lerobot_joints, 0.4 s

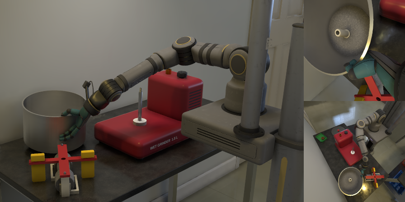R joints 7 89 67 85 53 -31 30, 534 409 132, 42 89 -16, 21 -27 -94, 42, tips 33 38 71, 9 89 101, 1 96 104. Torso joints 586. Base. Camera -679 1227 731, 65 -69 -33, -72 -70 4
{"j1.pos": 6.9, "j2.pos": 89.5, "j3.pos": 67.3, "j4.pos": 84.5, "j5.pos": 53.1, "j6.pos": -30.7, "j7.pos": 30.3, "grip.pos": 52, "thumb_x.pos": 33.0, "thumb_y.pos": 37.8, "thumb_z.pos": 71.0, "index_x.pos": 8.5, "index_y.pos": 89.4, "index_z.pos": 101.4, "middle_x.pos": 0.8, "middle_y.pos": 95.9, "middle_z.pos": 103.8, "t1.pos": 586.3, "forward.pos": 0.0, "left.pos": 0.0, "turn_left.pos": 0.0}

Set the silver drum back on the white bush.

{"j1.pos": 6.7, "j2.pos": 89.0, "j3.pos": 67.4, "j4.pos": 86.0, "j5.pos": 47.9, "j6.pos": -33.4, "j7.pos": 32.6, "grip.pos": 48, "thumb_x.pos": 26.4, "thumb_y.pos": 36.3, "thumb_z.pos": 69.2, "index_x.pos": 18.1, "index_y.pos": 86.2, "index_z.pos": 103.8, "middle_x.pos": 3.6, "middle_y.pos": 90.1, "middle_z.pos": 104.8, "t1.pos": 587.0, "forward.pos": 0.0, "left.pos": 0.1, "turn_left.pos": 0.0}
